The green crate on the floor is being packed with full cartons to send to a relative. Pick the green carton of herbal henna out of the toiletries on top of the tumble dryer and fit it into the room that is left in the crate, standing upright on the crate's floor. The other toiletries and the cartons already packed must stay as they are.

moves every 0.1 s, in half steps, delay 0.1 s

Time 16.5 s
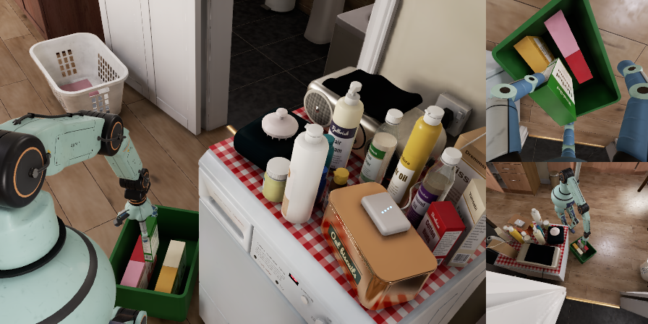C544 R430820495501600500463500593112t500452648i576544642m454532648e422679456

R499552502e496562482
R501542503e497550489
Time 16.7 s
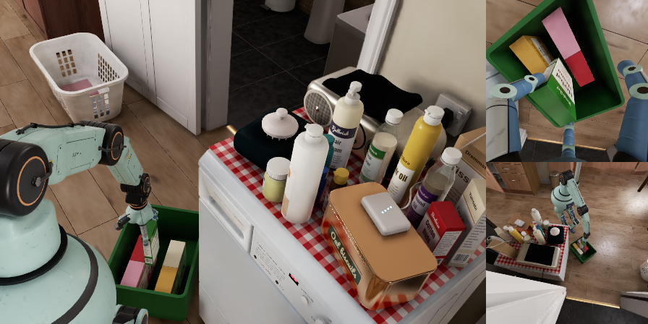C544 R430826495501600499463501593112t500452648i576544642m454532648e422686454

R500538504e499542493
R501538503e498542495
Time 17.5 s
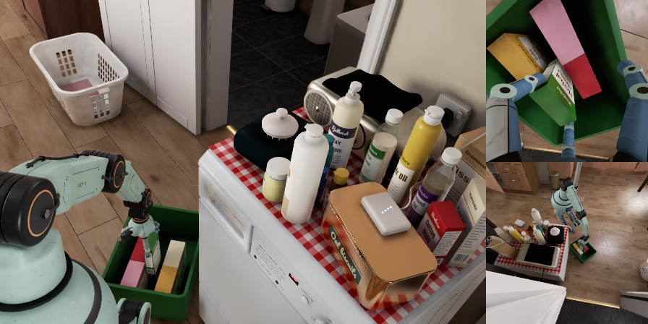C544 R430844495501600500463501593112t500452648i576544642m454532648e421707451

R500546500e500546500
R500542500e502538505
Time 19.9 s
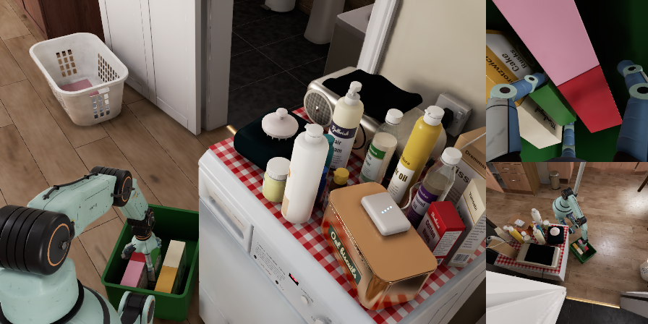C544 R430869496501600500463500593112t500452648i576544642m454532648e422728458

hold
hold
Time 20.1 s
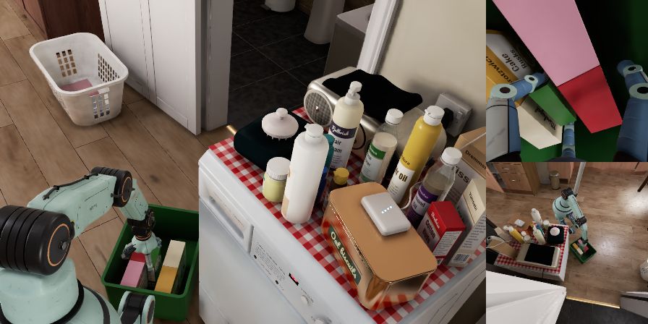C544 R430869496501600500463500593112t500452648i576544642m454532648e422729458

Rt500499501i497499503m495503500
Rt500491500m491505499
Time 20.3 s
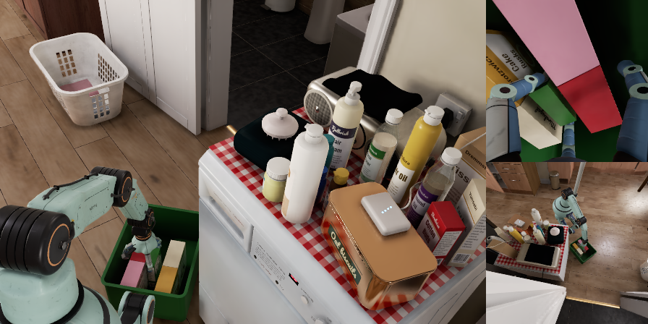C544 R430869496501600500463500593112t500452648i576544642m454532648e422729458

Rt500489500i498499502m488507498
Rt500488499i500500501m490506498
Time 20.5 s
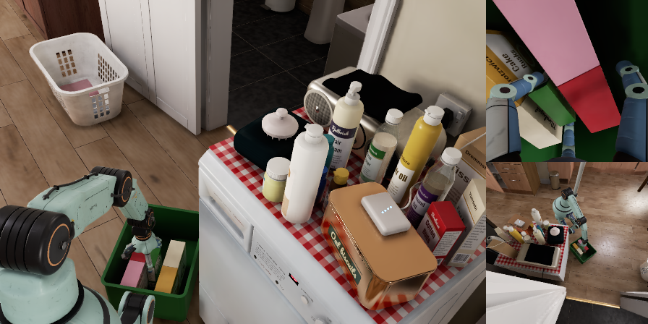C544 R430869496501600500463500593118t500448648i574543644m449535647e422729458

Rt500492500m495501500
Rt500494500m499497501
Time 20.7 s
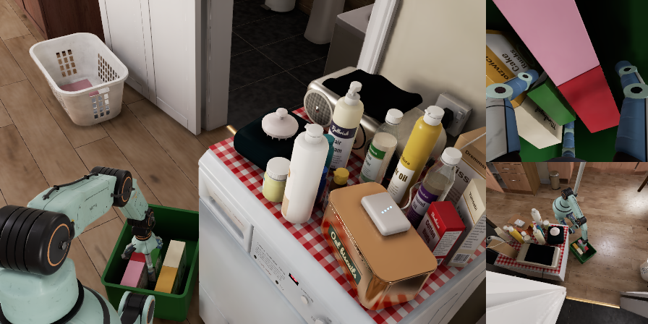C544 R430869496501600500463500593128t500441648i575543645m442539646e422729458

Rt500495500m501495501
Rt500496499m501496500
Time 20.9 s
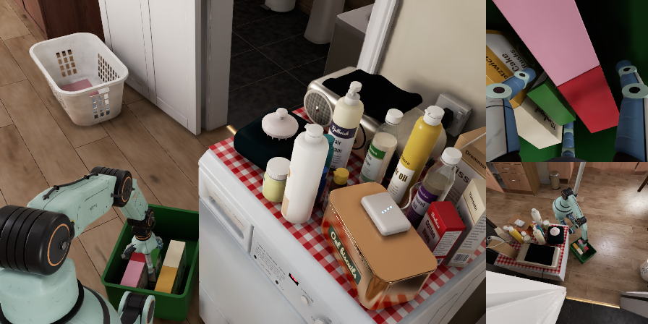C544 R430869496501600500463500593130t500438648i575544645m441538647e422729458

hold
Rt500498499
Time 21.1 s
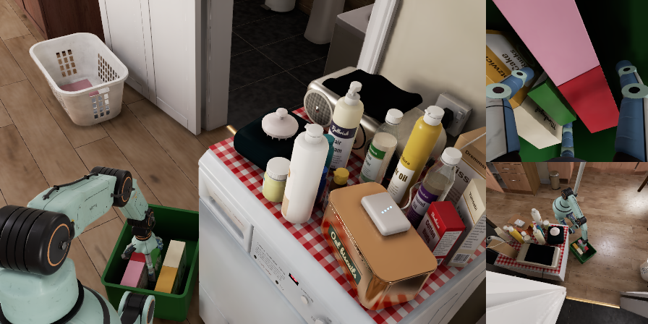C544 R430869496501600500463500593130t500435647i575543645m443534647e422729458

Rm499499500
hold
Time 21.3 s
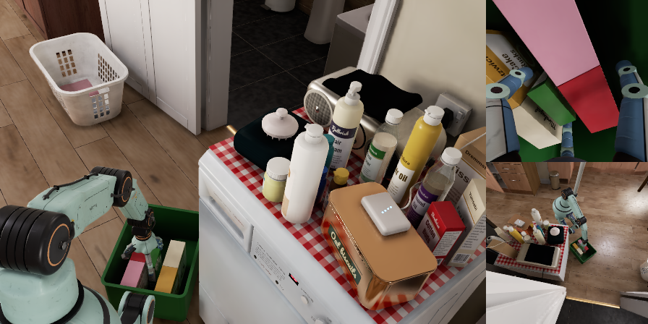C544 R430869496501600500463500593131t500434647i575543645m443534647e422729458

hold
R500484500
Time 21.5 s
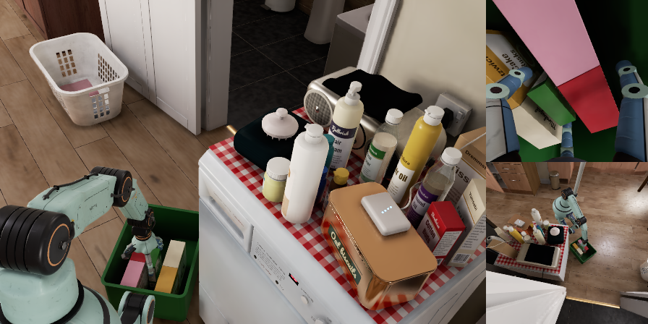C544 R430869496501600500463500593131t500433647i575543645m442533647e422729458

R500464500
R500440500
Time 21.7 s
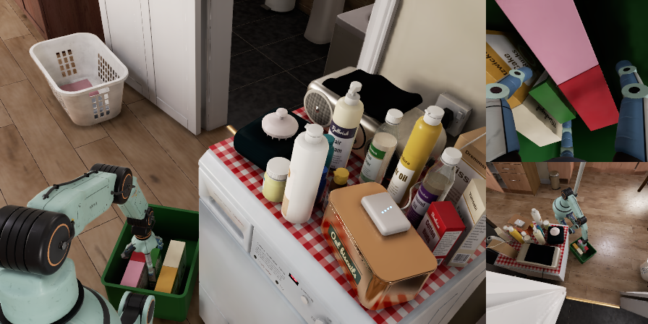C544 R430867496501600500463500593131t500433647i575543645m442533647e422727459

R499424497
R500410496500502500500
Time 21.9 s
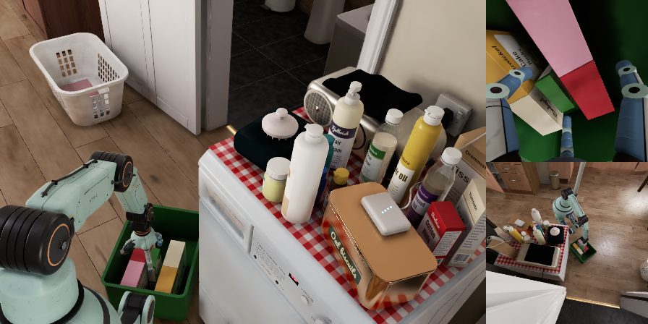C544 R430860496501600500463500593131t500433647i575543645m442533647e423719463

R500402491
R497398487
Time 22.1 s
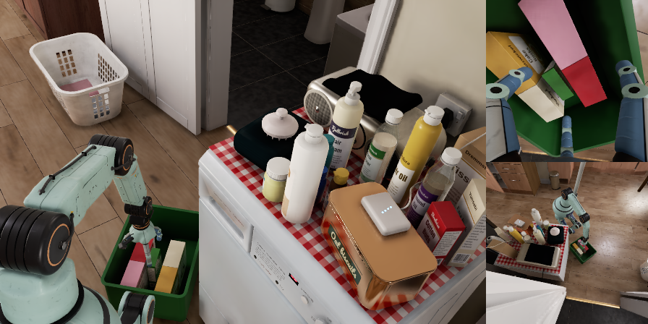C544 R430849495501600501464500593131t500433647i575543645m442533647e424708467

R497402485
R497410483
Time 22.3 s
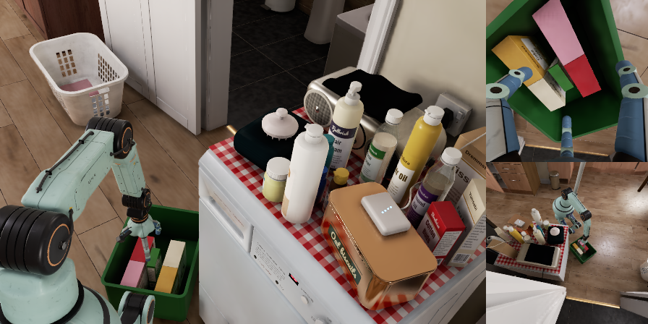C544 R430838494501600501464499593131t500433647i575543645m442533647e424695470

R497420483
R497442485
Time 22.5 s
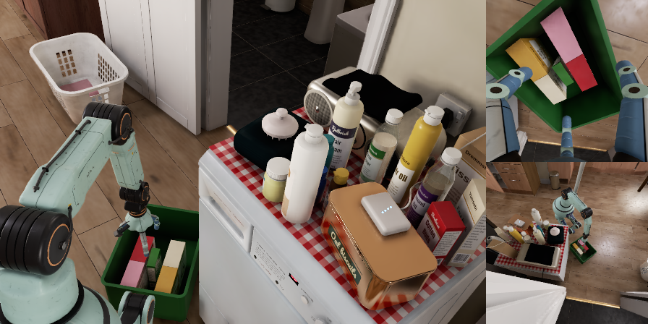C544 R429829492501600501464499593131t500433647i575543645m442533647e424684471

R497460489
R498480495
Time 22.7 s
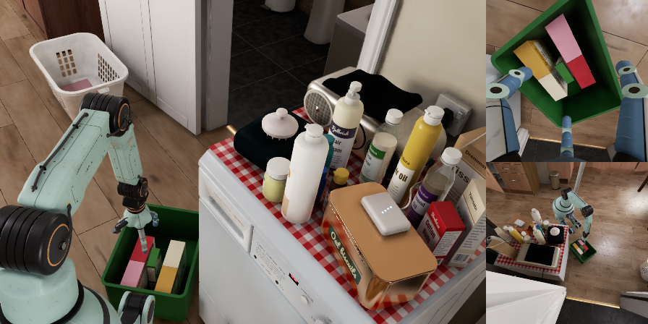C544 R429823490501600501464500593131t500433647i575543645m442533647e424677471

hold
hold
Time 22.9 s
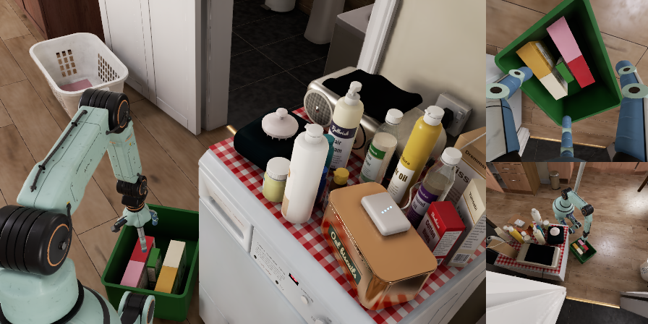C544 R429821490501600500464500593131t500433647i575543645m442533647e424674471

hold
hold
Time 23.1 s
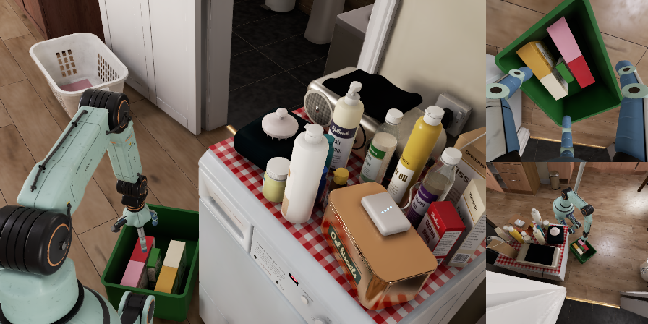C544 R429821490501600500464500593131t500433647i575543645m442533647e424674471

hold
hold
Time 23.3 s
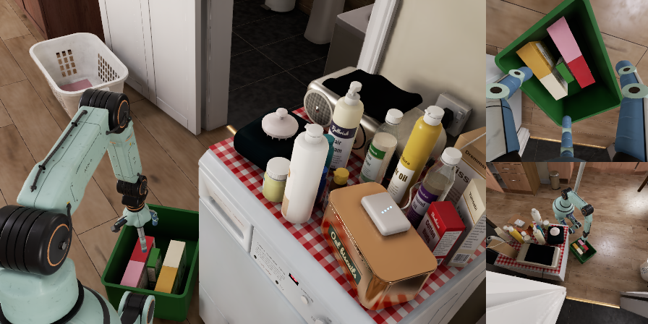C544 R429822490501600500464500593131t500433647i575543645m442533647e424674471

hold
hold
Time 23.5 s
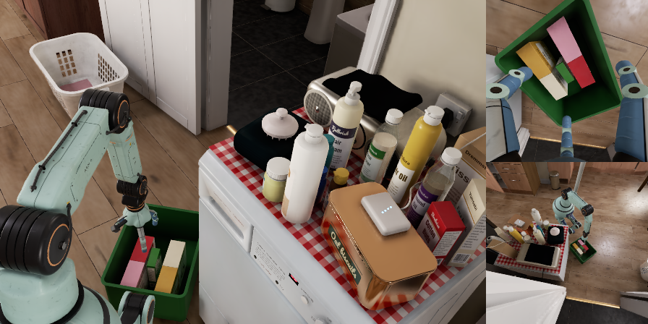C544 R429822490501600500464500593131t500433647i575543645m442533647e424674471

hold
hold
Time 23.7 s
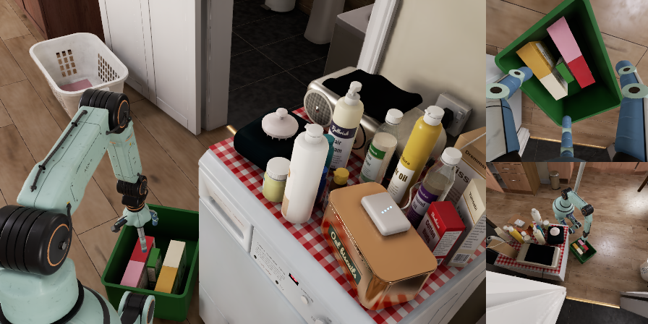C544 R429822490501600500464500593131t500433647i575543645m442533647e424674471

hold
hold
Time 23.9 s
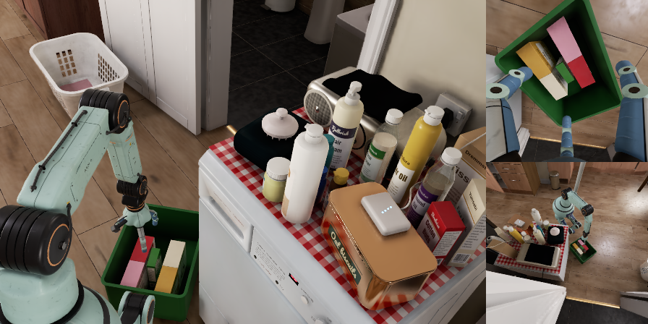C544 R429822490501600500464500593131t500433647i575543645m442533647e424674471

hold
hold
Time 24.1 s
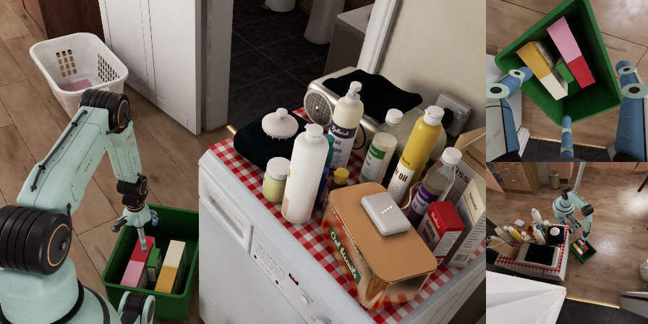C544 R429822490501600500464500593131t500433647i575543645m442533647e424674471

hold
hold
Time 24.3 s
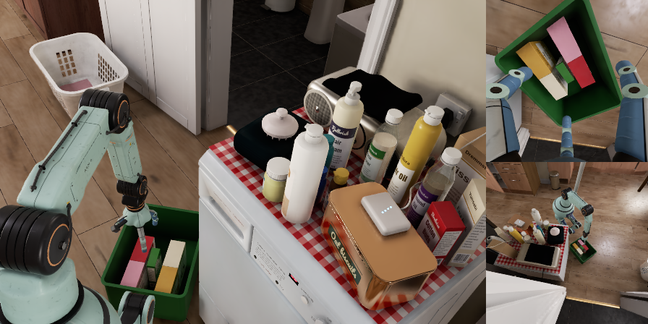C544 R429822490501600500464500593131t500433647i575543645m442533647e424674471

done
